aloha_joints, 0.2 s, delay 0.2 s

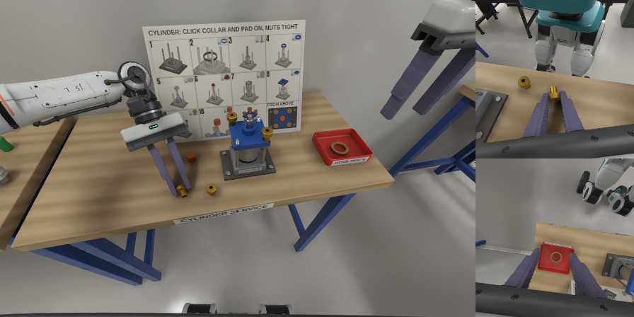R joints 123 54 -105 92 -71 102 -154, 463 -322 198, 0 0 -100, -19 98 0, 62. L joints 86 37 -97 78 -52 94 -110, 395 143 17, -57 -34 -75, -51 86 0, 23. Torso joints 281. Base. Head 0 50. Camera 146 0 425, 64 1 -77, 1 -100 0
[1.494, 0.646, -1.691, 1.366, -0.911, 1.640, -1.915, 0.18, 2.154, 0.947, -1.836, 1.597, -1.231, 1.776, -2.695, 0.49, 0.281, 0.000, 0.000, 0.000, 0.009, 0.878]

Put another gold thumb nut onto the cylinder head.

[1.540, 0.668, -1.674, 1.420, -0.916, 1.649, -1.860, 0.00, 2.155, 0.947, -1.836, 1.598, -1.231, 1.777, -2.694, 0.49, 0.281, 0.000, 0.000, 0.000, 0.008, 0.878]
